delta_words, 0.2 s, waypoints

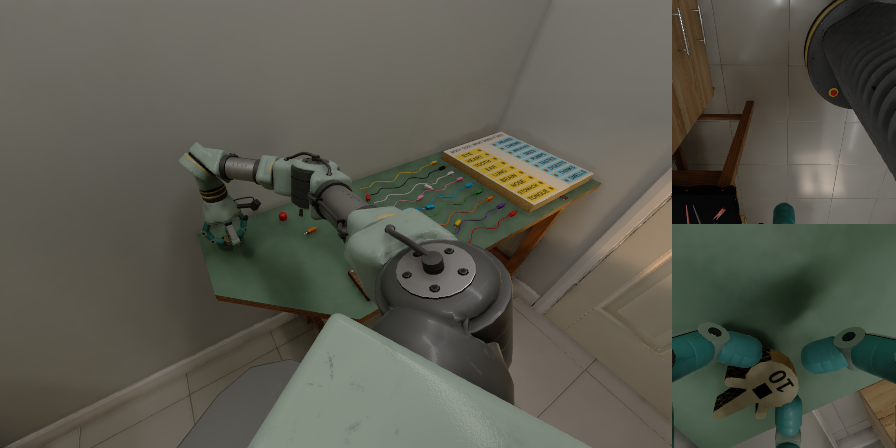R -284 568 513, 7 99 -11, -44 -7 -90, 33, tips 0 -23 135, 17 10 131, -24 18 133. L -400 266 -129, 0 100 0, 50 0 87, 142, tips 0 82 147, 71 -41 147, -71 -41 147. Base. Head -60 44. Camera 605, 0 70 72, 100 0 0

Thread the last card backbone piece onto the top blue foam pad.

R up 60 near 10 tipaway 1 cw 10 close 15t500508496i501500500m505492497 L right 1 tipaway 0 B500500500
